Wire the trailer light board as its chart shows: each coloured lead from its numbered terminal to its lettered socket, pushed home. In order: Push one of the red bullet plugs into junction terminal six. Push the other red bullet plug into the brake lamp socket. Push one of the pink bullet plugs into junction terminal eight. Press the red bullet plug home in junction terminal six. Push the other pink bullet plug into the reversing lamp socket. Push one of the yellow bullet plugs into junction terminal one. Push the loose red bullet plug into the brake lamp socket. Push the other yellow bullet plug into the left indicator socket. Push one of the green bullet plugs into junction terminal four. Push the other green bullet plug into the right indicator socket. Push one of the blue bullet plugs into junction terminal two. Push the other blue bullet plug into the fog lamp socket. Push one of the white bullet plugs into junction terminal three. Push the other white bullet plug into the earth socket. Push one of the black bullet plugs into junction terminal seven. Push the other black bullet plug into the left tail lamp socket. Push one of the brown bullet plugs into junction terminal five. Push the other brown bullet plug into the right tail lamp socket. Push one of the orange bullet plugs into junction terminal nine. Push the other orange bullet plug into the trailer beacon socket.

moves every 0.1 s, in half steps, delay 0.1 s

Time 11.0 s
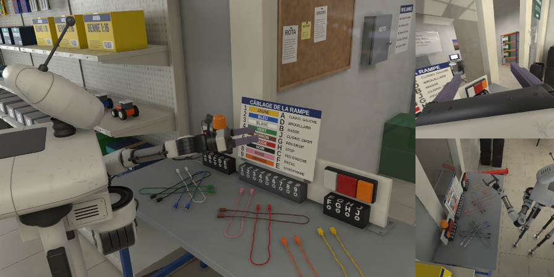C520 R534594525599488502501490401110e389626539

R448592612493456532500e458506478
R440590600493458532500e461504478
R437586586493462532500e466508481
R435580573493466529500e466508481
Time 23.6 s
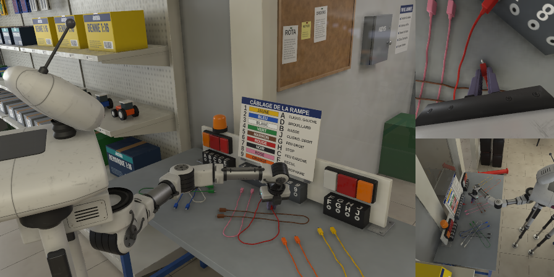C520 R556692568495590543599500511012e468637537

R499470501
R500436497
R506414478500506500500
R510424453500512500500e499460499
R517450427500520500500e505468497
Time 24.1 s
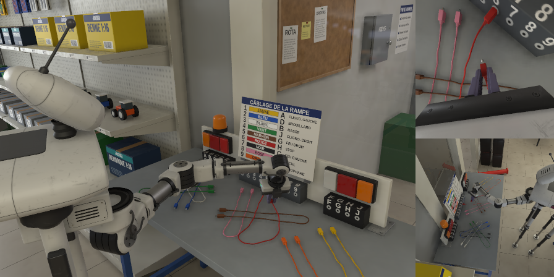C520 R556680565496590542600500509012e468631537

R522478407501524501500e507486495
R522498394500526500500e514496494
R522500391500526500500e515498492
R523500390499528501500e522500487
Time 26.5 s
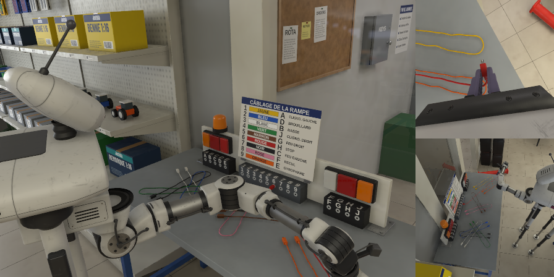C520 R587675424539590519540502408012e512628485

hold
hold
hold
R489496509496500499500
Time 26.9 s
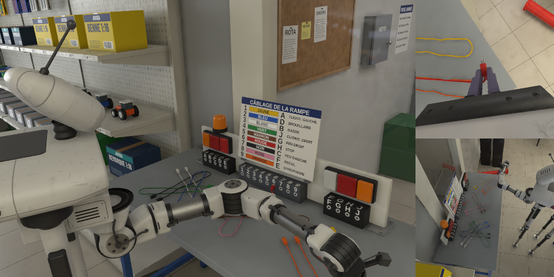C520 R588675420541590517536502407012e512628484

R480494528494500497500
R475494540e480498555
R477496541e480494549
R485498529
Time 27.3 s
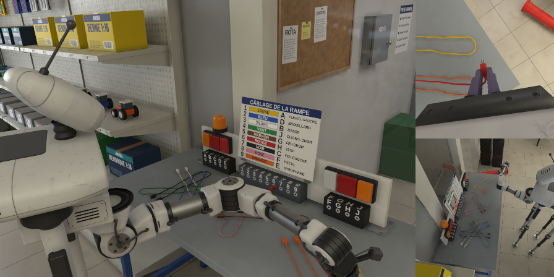C520 R585675424542590515536499407012e510628490

hold
hold
hold
hold
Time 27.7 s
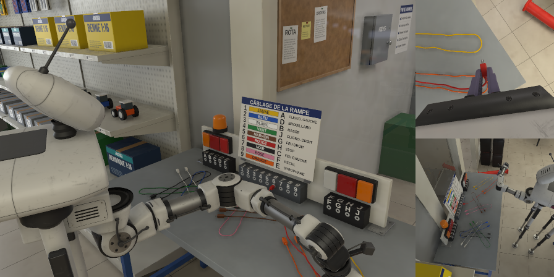C520 R583674428542590515536499407012e508628494

hold
B502500504
B510501515
B520503532
B530506548
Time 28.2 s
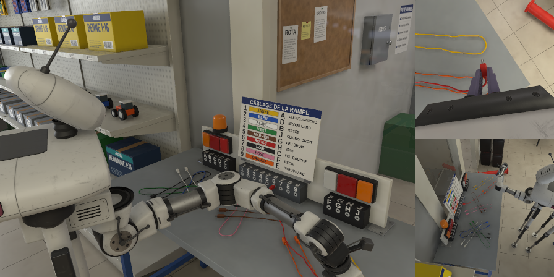C520 R586674438541589517540499408012e509628501

B538508560
B543508567
B544508570
B542508567
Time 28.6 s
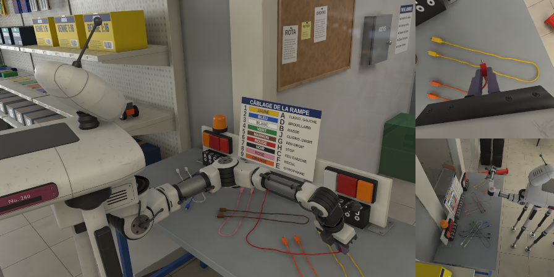C520 R595674480538590523554499416012e509628526

B537508560
B529506548
B519504532
B509501515
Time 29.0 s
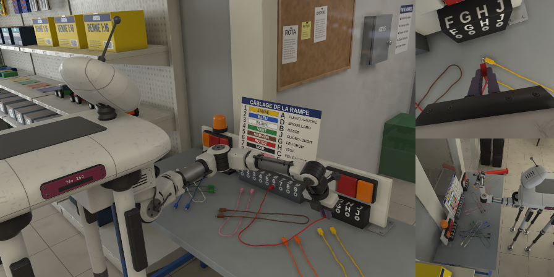C520 R597675524534590528566499425012e504628557

hold
hold
hold
hold
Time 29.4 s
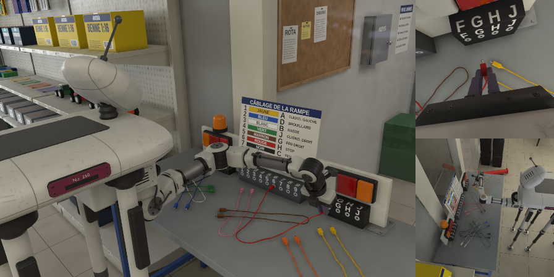C520 R597674527533590529567499426012e503628562

hold
hold
hold
R516510501
R532518502501500502500
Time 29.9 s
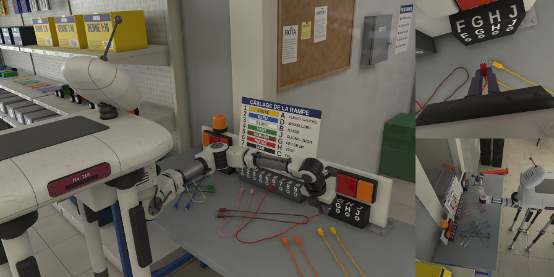C520 R597674527533590529568499426012e503628561

R540524500
R538524501
R539524502502502499500
R539522502
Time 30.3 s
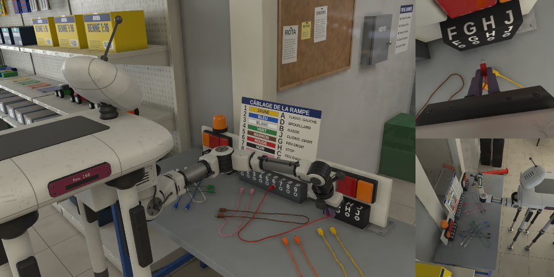C520 R605679528532590529568500426012e508631556

R541522501
R537522502
R523514502
hold
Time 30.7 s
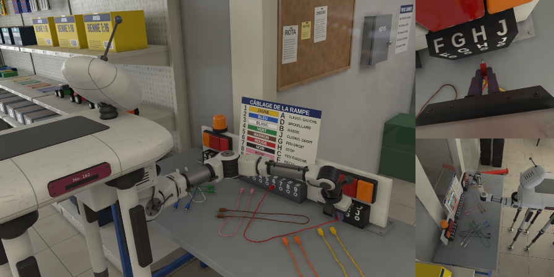C520 R613684528533590530567500426012e512634551

hold
hold
hold
R511502503504500495500
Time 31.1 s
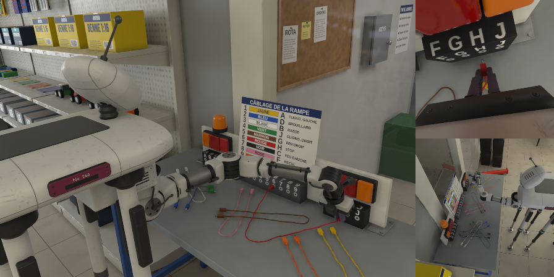C520 R613684528533590530567500426012e512634551

R520504508508500489500e504498495
R521504510509500491500e505494493
R517502512
R513500512
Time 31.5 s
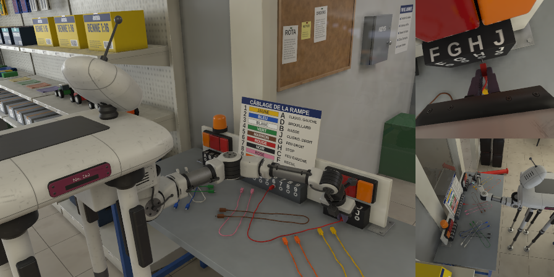C520 R616684530537586534567500426012e513633550

R510500511
R513500512
R516500514
R517502516
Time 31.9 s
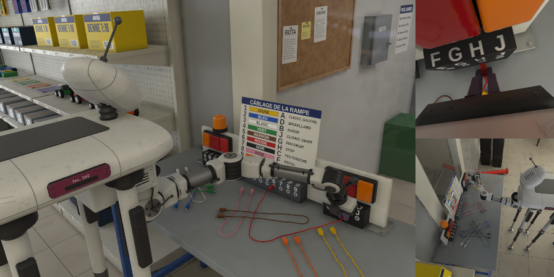C520 R618684531536587534567501426012e514633548

R517502516
R514502513
hold
hold
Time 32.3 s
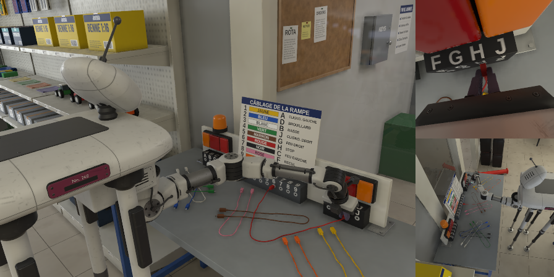C520 R618684532535587533567501426012e515634548

R507500505502500495500
R500500500
R499500498
hold
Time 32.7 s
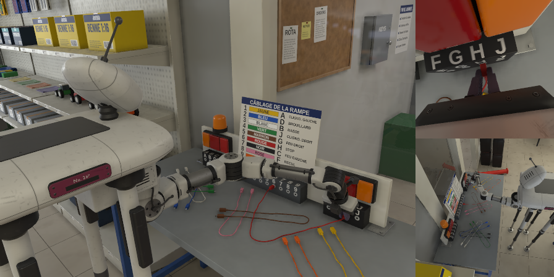C520 R618684532537587534567500426012e514634549

hold
hold
hold
R498498496
hold
hold
R498498496500500500512
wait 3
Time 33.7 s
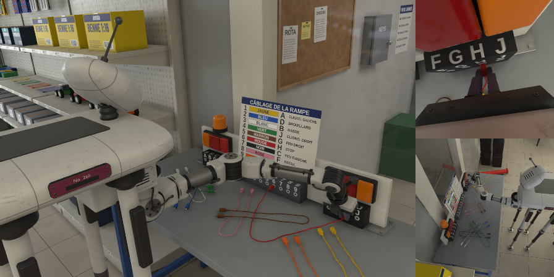C520 R618684532537586534567500426012e514634549

hold
hold
R499496498
R485470488
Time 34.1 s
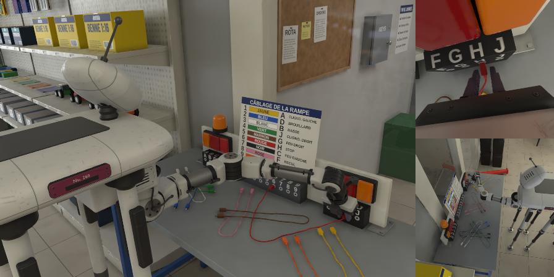C520 R618684531537586534567500426024e514634549

R468444481e488462515
R443438502498494501500
R423454535498488501500
R412476565497484504500
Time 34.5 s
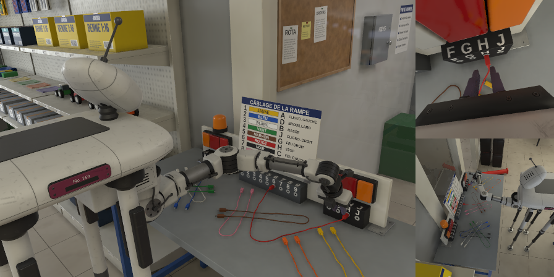C520 R610674530537586535569500428024e511628552

R408494580497484504500e429490572
R407502590497482504500e422492571
R406502593497482504500e414496569
R405502596497480504500e413502562
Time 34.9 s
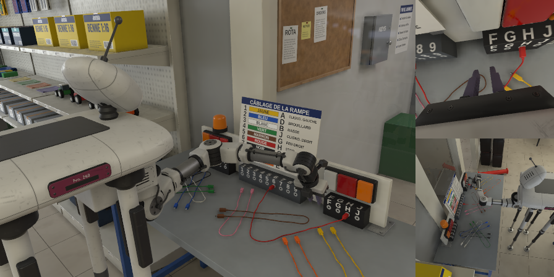C520 R592672546531587537577500436024e496626567

R403504596497480504503e407506559
R401502597496480502500e401502553
R400504598495480503500e400506546
R400502598496480505500e395502540
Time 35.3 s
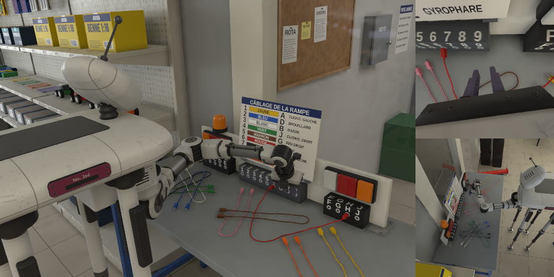C520 R572673565525589539585499447027e477627579

R400500598497480504500e396500533
R398502599496480502500e396506526
R401502600496480502500e395504520
R414504587496482502500
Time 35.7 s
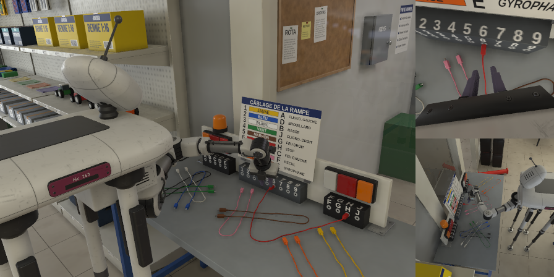C520 R551673585518590539591499459027e456627586

R432502566499486503500
R462500535
R485500514
hold
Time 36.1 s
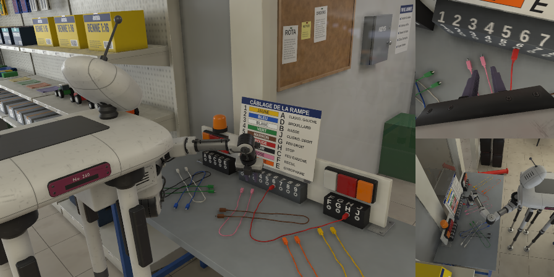C520 R539673597514591540594500466027e442629587

hold
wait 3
R501500502
hold
hold
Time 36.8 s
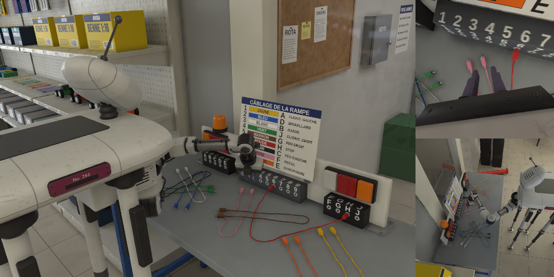C520 R539673597514590540594500466027e442629587

hold
R505530513500496500500
R506558526500492500500e507524501
R506574533498490501500
R505566531500492500500
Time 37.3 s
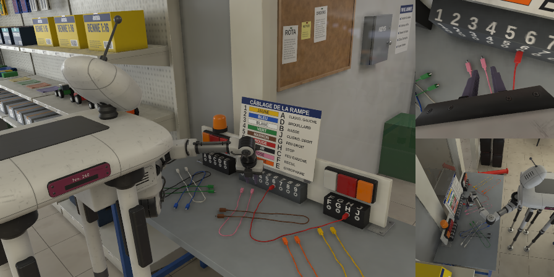C520 R540681600513591540595500469027e443633587

R503554519
R502542508
R501526502
R499518503e500500500
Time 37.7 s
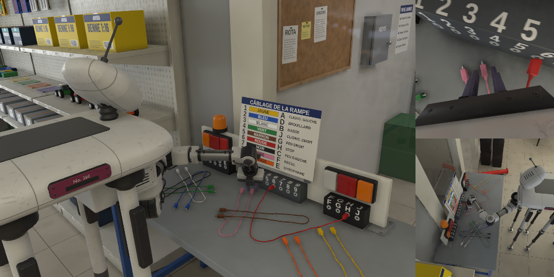C520 R541690604512591541596500472027e444637587

Re500496500
hold
hold
R500504500500500500473
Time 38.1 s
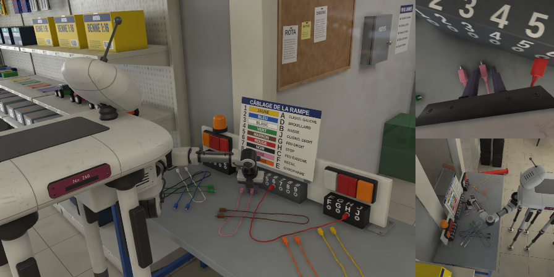C520 R541692604512591541596500472027e443638587

hold
hold
hold
hold
hold
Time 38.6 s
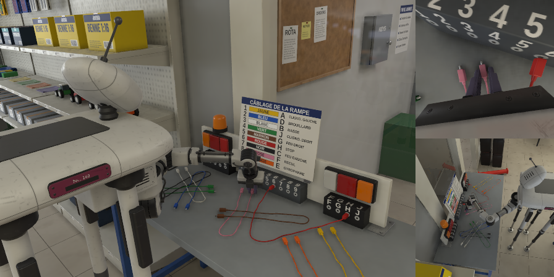C520 R541692604512590541596500472013e444638587

hold
hold
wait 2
R499470503
R498436501
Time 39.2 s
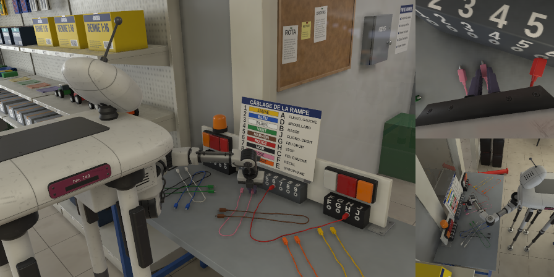C520 R541692604512591541596500472012e443637587

R506410490500504500500e502452499
R514414475500510500500
R531438451500524500500
R543470426500534500500
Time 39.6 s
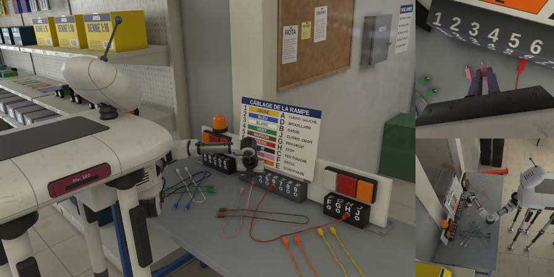C520 R542677602513590540595500469012e444630587

R551490411502540499500e534492496
R552498408502542499500e534496496
R555502409502542499500e542500494
R558512416499540498500e542510494
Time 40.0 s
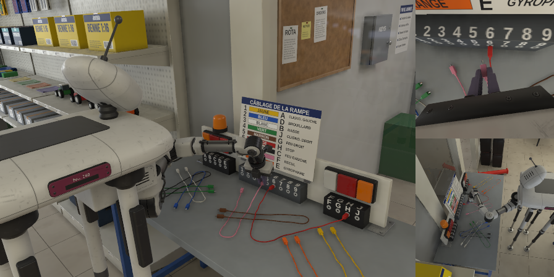C520 R552673586523590537584500445012e450628587

R560528445499532498500
R556544478500524500500
R547548505
R535542516502506499500
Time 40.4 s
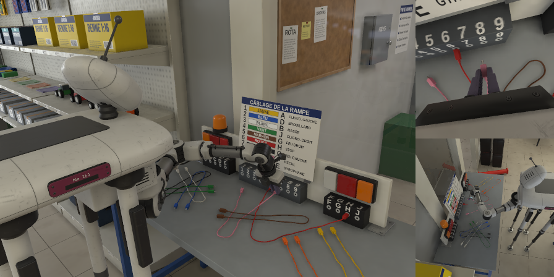C520 R565680574532590530568500427012e461633585

R518524513
R505508506499500498500
hold
hold
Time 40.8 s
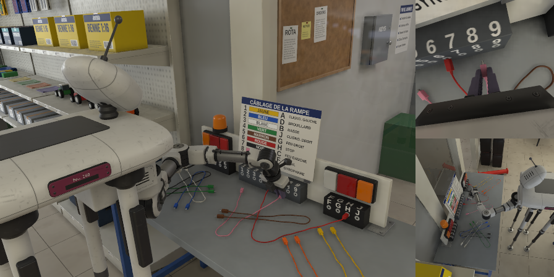C520 R568684576533590530567500426012e462635585

hold
R510500511
R517500520e513496498
R519500520e513496498
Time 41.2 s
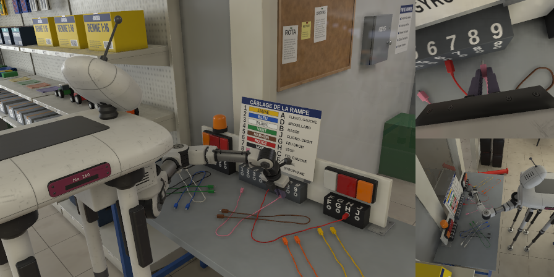C520 R569684578533590530567500426012e462635585

R514500515e511498499
R512502510e508502498
R512500510e508500498
R512500510e508500498
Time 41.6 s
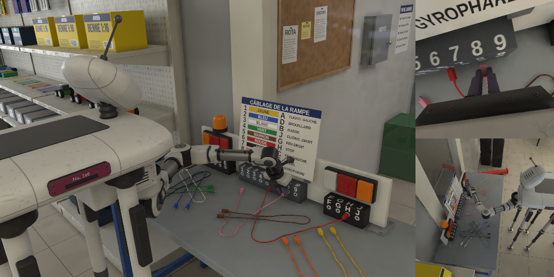C520 R572684581533590530567500426012e464635584

R513500512e508500498
R514500513e507500501
R514502515
R514502515
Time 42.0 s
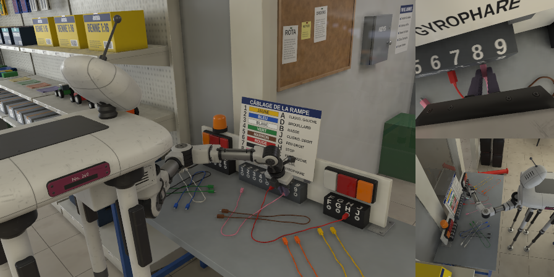C520 R574684582532590529567500426012e466635583

hold
hold
R504500503
R499500498
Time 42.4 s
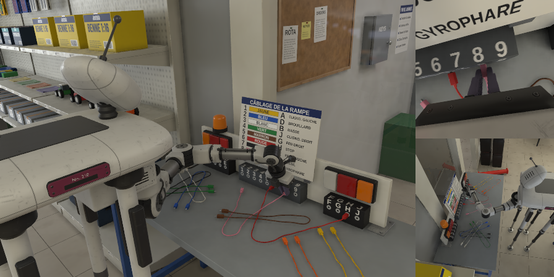C520 R574684582532590529567500426012e467635583

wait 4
R499500498
R498498496
hold
hold
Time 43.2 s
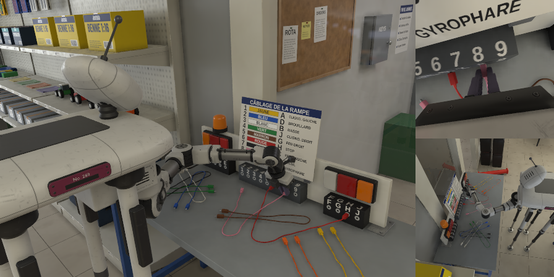C520 R574684582533590530567500426012e466635584

R500500500500500500500
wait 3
R500500500500500500512
hold
hold
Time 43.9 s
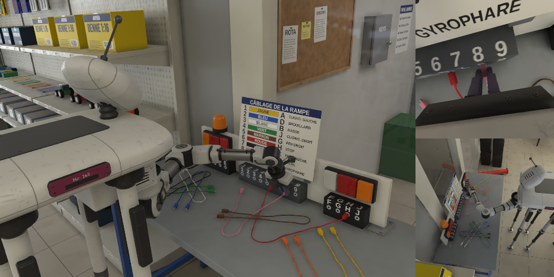C520 R574684582533590530568500426012e466635584

hold
hold
hold
R495490496
R486470485
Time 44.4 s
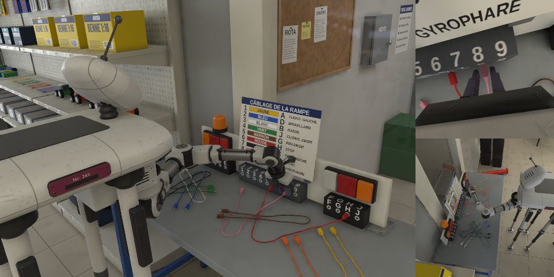C520 R574684582533590530568500426024e466635584

R471448479
R460434482e468462507
R449438501499500503500
R439462534
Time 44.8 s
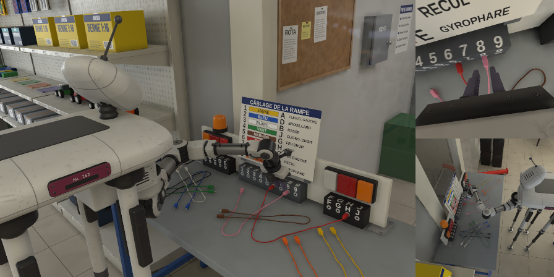C520 R566672579533590530567500426024e460629585

R438486554496500502500
R447500559
R461502542499500503500e460498505
R480500522499500503500
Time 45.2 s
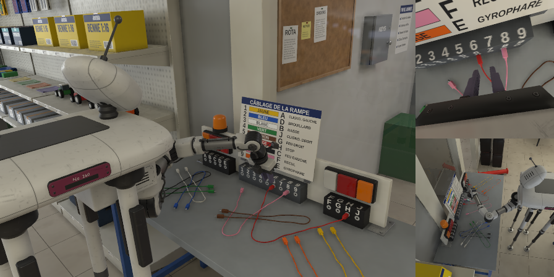C520 R556670588532590529567499426024e450630587

hold
hold
hold
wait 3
R501502502
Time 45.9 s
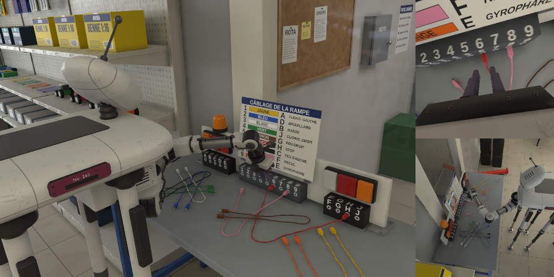C520 R554670590531591528567500426024e447629587

hold
hold
hold
R515518512
R530536523
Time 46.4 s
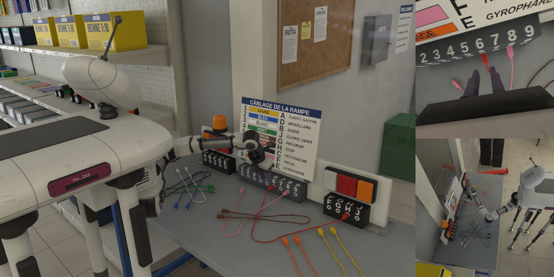C520 R554670590531591528567500426024e447629587

R532550528
R525552523500502500500
R516546514
R509538509e506516499
